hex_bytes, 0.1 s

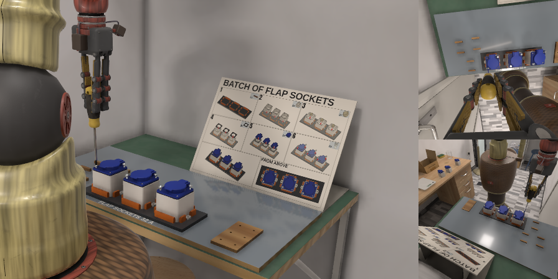R -264 305 1175, 0 100 0, 79 0 -62, 31. Camera 559, 1 31 95, 100 -5 0

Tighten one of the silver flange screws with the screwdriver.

7FE7FC7FC7FE800A75D61
